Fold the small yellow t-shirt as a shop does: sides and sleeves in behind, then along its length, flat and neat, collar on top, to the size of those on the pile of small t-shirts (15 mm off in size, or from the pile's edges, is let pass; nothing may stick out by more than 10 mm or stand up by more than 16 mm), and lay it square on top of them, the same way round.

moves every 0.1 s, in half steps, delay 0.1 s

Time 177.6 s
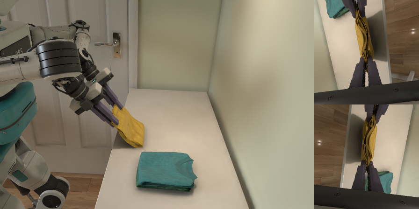C527 R468628467561578517579439499007e450543392 L469628497561578489421561501008e409564577

R515470500499500508500 L515470500501500509500
R517470501501500509500 L518470499501500509500
R518470499501500509500 L518470499499500508500
R519470497501500509500 L518470499499500508500
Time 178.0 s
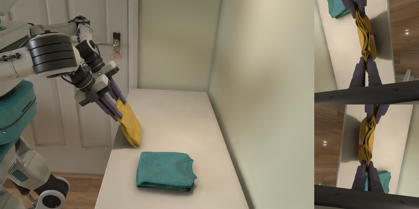C527 R472621467556581517583444499007e449538388 L472621497555582489417556501008e411559575

R520472499501500509500 L520472499501500509500
R522472498499500508500e493482486 L522472500501500509500
R522472498500500506500 L522472498501500507500
R520472498501500507500 L520470498501500507500
